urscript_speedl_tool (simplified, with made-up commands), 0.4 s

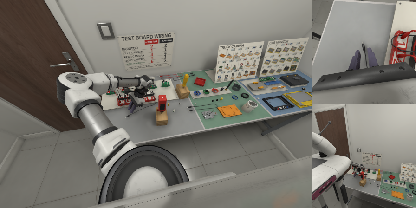R -173 600 415, -50 79 -36, -59 0 81, 22. Base. Head -11 52. Camera 653, 0 79 61, 100 0 0

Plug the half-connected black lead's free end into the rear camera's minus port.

speedl(in_tool([-0.005, -0.004, 0.096, 0.04, 0.00, -0.05]), a=5)
rq_move(204)
set_base([0.000, 0.000, 0.000])
set_head([0.00, 0.00])
